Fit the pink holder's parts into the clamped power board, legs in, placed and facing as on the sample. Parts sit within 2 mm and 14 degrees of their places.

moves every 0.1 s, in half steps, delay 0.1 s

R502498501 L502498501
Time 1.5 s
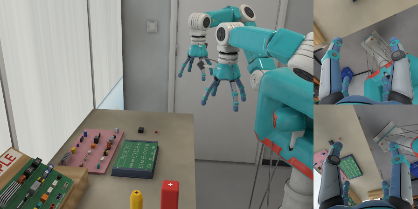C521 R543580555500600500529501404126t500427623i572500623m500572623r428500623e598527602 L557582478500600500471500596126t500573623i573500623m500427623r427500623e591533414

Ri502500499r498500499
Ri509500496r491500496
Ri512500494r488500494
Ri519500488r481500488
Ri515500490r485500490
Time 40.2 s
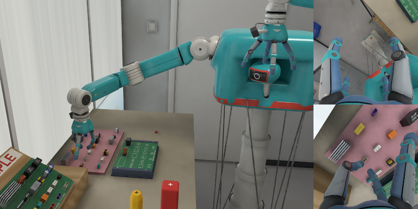C521 R429650514500600508599500490015t500486623i595500610m500514623r404500609e475585566 L587552476500600500402500520126t500573623i573500623m500427623r427500623e658512471

R500538500t500505500m500496500
R501520503m500495500
R502510501t500506500m500495500
R500506500t500506500m500495500
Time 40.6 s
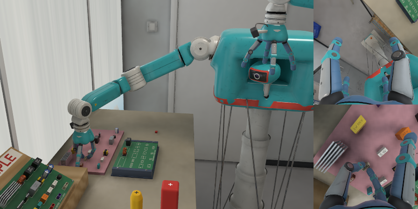C521 R429658514501600508600500490008t500490623i595500610m500511623r404500609e477589563 L587552476500600500402500520126t500573623i573500623m500427623r427500623e658512471

Rt500502500
Rt500503498i500500499m500495497r501500501
Ri499500501m500494496r502500502
Rt500505497i498500501m500493496r503500503
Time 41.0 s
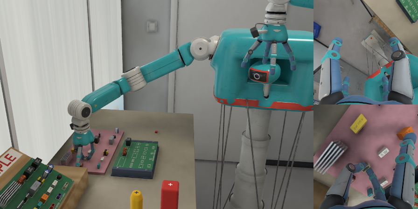C521 R429659514501600508600500490004t500492624i594500611m500509624r404500609e477590562 L587552476500600500402500520126t500573623i573500623m500427623r427500623e658512471

Rt500505498i499500501m500494498r503500503
hold
Ri497500502
Ri499500501m500493497r501500501
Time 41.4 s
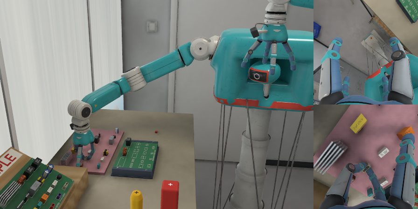C521 R429659514501600508600500490004t500492624i593500612m500510624r408500612e477590562 L587552476500600500402500520126t500573623i573500623m500427623r427500623e658512471

R502486501
R504474501i498500501
R520456509i499500500
R543444517
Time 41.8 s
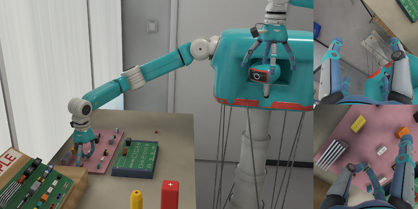C521 R430655514501600507600500490004t500492624i590500614m500510624r408500613e476589563 L587552475500600500402500520126t500573623i573500623m500427623r427500623e658512471

R575442523i499500501e498484580
R602448530500502500500e506488589
R617458535e511488586
R623464537e514488577
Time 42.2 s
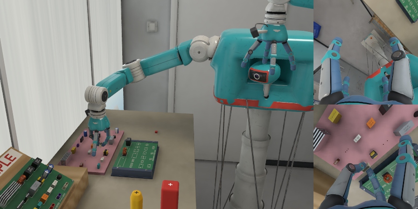C521 R448644519500600507599501490004t500492624i590500614m500510624r408500613e476585580 L587552476500600500402500520126t500573623i573500623m500427623r427500623e658512471

R624472538e518496565
R626478539
R624486538
R621492537
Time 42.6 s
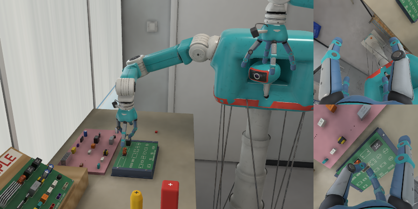C521 R471639526500600507599501490004t500492624i589500615m500510624r408500613e479583594 L587552476500600500402500520126t500573623i573500623m500427623r427500623e658512471

R607500532500502500500
R590506526
R558516515
R529522508
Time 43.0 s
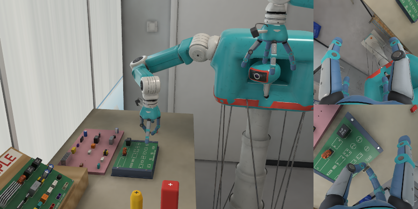C521 R496640533499600507599502489004t500492624i589500615m500510624r408500613e484586601 L587552476500600500402500520126t500573623i573500623m500427623r427500623e658512471

R511516504
hold
hold
hold
hold
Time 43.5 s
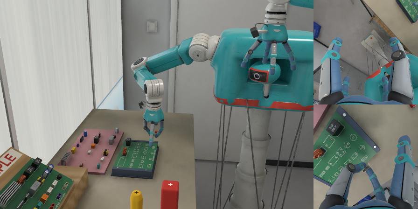C521 R498643534500600507599501489004t500492624i589500615m500510624r408500613e485588601 L587552476500600500402500520126t500573623i573500623m500427623r427500623e658512471

R498506499499500496500
R498518499500500494500
R498526499m500492496
R500528500
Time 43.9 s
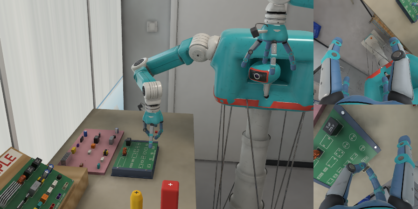C521 R498646534503600507599498489004t500492624i589500615m500510624r408500613e485589602 L587552476500600500402500520126t500573623i573500623m500427623r427500623e658512471

R500528500
R500526500
R500514500
hold
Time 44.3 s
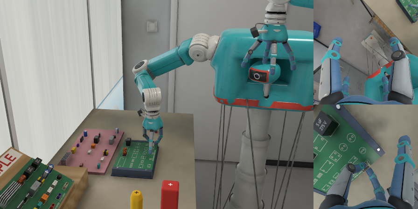C521 R498652534503600507599498489004t500492624i589500615m500509624r408500613e487592601 L587552476500600500402500520126t500573623i573500623m500427623r427500623e658512471

R501498503
hold
hold
R500498500
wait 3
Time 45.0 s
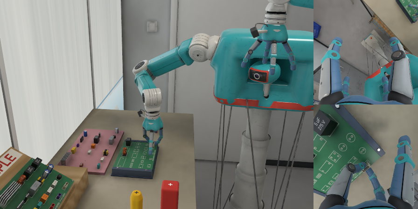C521 R498652534503600507599498489004t500492624i589500615m500509624r408500613e487592601 L587552476500600500402500520126t500573623i573500623m500427623r427500623e658512471

R500500500
R500502500
R500504500
R500506500
R500506500
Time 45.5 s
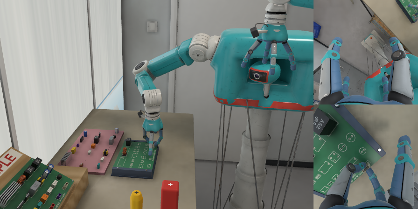C521 R498653533502600507599498489004t500492624i589500615m500509624r408500613e487592601 L587552476500600500402500520126t500573623i573500623m500427623r427500623e658512471

hold
hold
hold
hold
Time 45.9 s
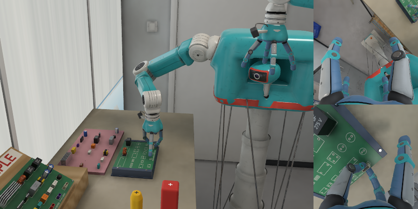C521 R498654533503600507599498489004t500492624i589500615m500509624r408500613e487593601 L587552476500600500402500520126t500573623i573500623m500427623r427500623e658512471

R501498503
hold
hold
hold
R499500502497498501500t500502499m500496498
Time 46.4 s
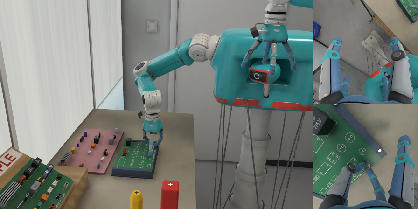C521 R498654533502600507599498489004t500492624i589500615m500509624r408500613e487593601 L587552476500600500402500520126t500573623i573500623m500427623r427500623e658512471

R499504502496498501500t500501500m500499500
R501502503496500501500t500498500m500502500
Rt500497500m500503500
R500498500t500496499m500504499
